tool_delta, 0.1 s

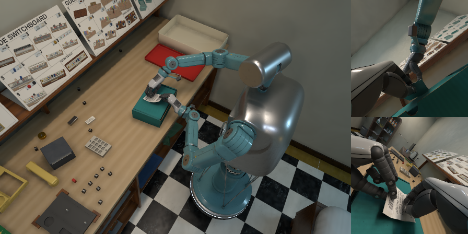R -50 1119 948, -19 97 -15, -75 -24 -62, 4, tips 14 38 124, 21 56 125, 4 56 125. L 6 1107 923, -76 43 49, 40 90 -16, 0, tips 15 -41 124, 17 -52 125, 7 -45 63. Base. Camera 2017, 7 81 58, 100 -8 0

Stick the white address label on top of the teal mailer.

R501500502500500500501t501499500i500499500m500500500 L499500501t502493497i501505498m500501501 B500500500
